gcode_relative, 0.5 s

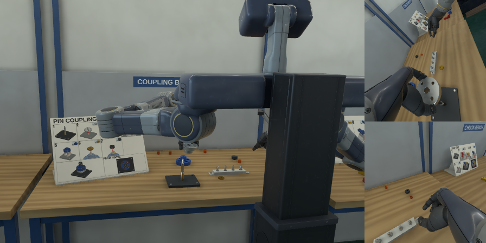R 547 -246 145, 48 41 -78, 65 -76 0, 10, tips 15 29 125, 15 63 126, 6 43 74, -10 40 66, -21 39 59. L 527 97 176, 1 0 -100, -49 87 -1, 74, tips 15 -4 125, 24 -94 128, 6 -92 125, -10 -42 56, -22 -42 51. Base. Camera -728 451 548, 95 -24 -20, -24 -97 3

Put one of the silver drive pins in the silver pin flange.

T1 G91 G1 X37.1 Y31.8 Z-72.8 A-4.0 B1.3 C8.5 S6.5
T1 M100 (thumb) 0.1 -0.7 1.2
T1 M100 (index) 0.2 5.1 1.5
T1 M100 (middle) 0.1 0.6 0.9
T1 M100 (ring) 0.1 -0.4 0.3
T1 M100 (little) -0.1 0.0 0.1
T2 G91 G1 X8.1 Y18.1 Z-21.2 A0.1 B0.3 C-2.2 S58.6
